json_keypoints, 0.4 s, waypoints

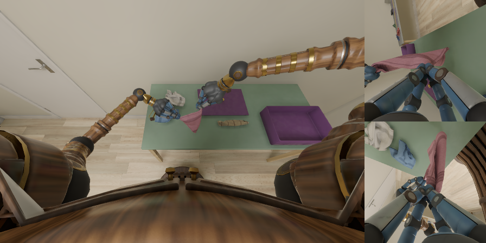R 536 -107 1177, 1 49 -87, -93 32 17, 2, tips 0 -7 182, 10 1 184, -2 15 183, -8 3 183. L 532 35 1048, -28 -84 -47, -57 54 -62, 0, tips 0 10 183, 9 0 183, -3 -7 182, -12 3 181. Base. Head 0 62. Camera 102 0 1786, 46 0 -89, 0 -100 0
{"right": {"points": [535.3, -165.7, 1282.0, 546.4, -110.7, 1175.4, 525.8, -103.5, 1179.2], "thumb": [0.0, -6.7, 181.8], "index": [10.4, 0.7, 183.6], "middle": [-2.0, 15.1, 183.0], "ring": [-8.2, 3.1, 182.7]}, "left": {"points": [566.1, 135.1, 1104.8, 526.5, 40.2, 1042.2, 537.9, 29.4, 1054.6], "thumb": [0.0, 9.6, 182.8], "index": [8.6, -0.2, 182.9], "middle": [-2.6, -6.9, 182.2], "ring": [-12.0, 3.1, 181.0]}, "base": [0.0, 0.0, 0.000], "head": [0.000, 1.083]}

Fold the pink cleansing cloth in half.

{"right": {"points": [534.8, -173.5, 1276.0, 544.4, -125.1, 1166.2, 528.8, -113.8, 1171.6], "thumb": [0.0, 20.0, 164.5], "index": [-31.0, 0.0, 157.3], "middle": [0.3, -23.8, 156.1], "ring": [31.6, 0.2, 156.5]}, "left": {"points": [560.2, 130.6, 1134.9, 527.8, 42.8, 1059.1, 539.4, 31.0, 1070.4], "thumb": [0.0, -19.2, 165.0], "index": [-30.7, 0.2, 157.6], "middle": [0.4, 31.7, 157.3], "ring": [22.7, 0.0, 156.7]}, "base": [0.0, 0.1, 0.000], "head": [0.002, 1.083]}
